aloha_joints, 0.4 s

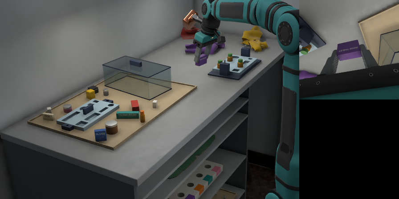R joints 42 -3 102 9 65 -28, 549 -396 125, 29 -8 -95, 28 96 1, 51. Base. Camera -153 1224 735, 47 -78 -41, -87 -49 -6
[0.731, -0.047, 1.784, 0.151, 1.133, -0.494, 0.46, 0.000, 0.000, 0.000]

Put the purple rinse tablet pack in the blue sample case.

[0.962, 0.071, 1.637, 0.229, 1.226, -0.843, 0.42, 0.000, 0.000, 0.000]
